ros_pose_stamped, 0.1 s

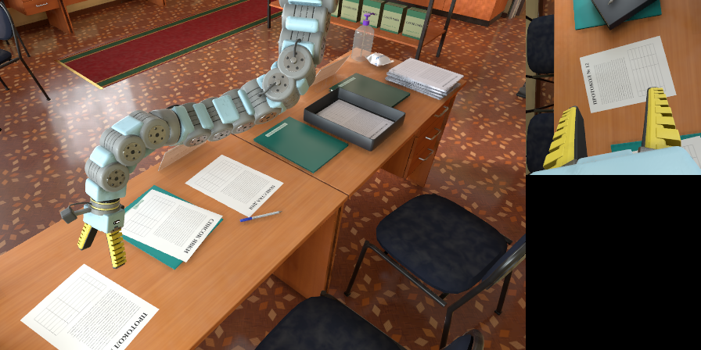R 822 -60 942, 40 9 -91, 21 -98 0, 88. Base. Camera 995 634 1712, -56 -51 -65, -67 74 -1
pose: {position: {x: 0.8220, y: -0.0604, z: 0.9415}, orientation: {x: -0.972, y: -0.105, z: -0.210, w: 0.024}}
gripper: {position: 0.0880}
base: {forward: 0.0000, left: 0.0000, turn_left: 0.000}

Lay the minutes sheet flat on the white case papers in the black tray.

pose: {position: {x: 0.8219, y: -0.0610, z: 0.9415}, orientation: {x: -0.972, y: -0.105, z: -0.210, w: 0.023}}
gripper: {position: 0.0879}
base: {forward: 0.0302, left: -0.0011, turn_left: 0.002}
